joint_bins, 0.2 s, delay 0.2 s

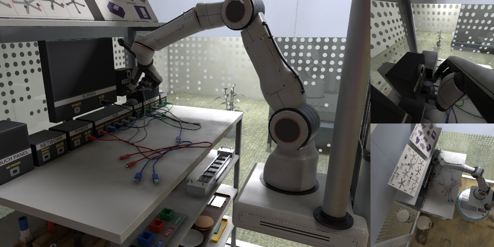R joints 12 23 87 -62 51 108, 768 -263 141, 54 -2 -84, -7 -100 -2, 3, tips 25 49 154, 25 84 156, 9 64 89, -15 61 79, -31 60 72. Torso joints 442. Base. Camera 2 884 415, 39 -87 -30, -91 -41 -1

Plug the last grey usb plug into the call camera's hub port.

128 130 125 128 129 127 0 128 128 128 128 127 127 128 128 128 128 128 128 128 128 128 128 128 128 128
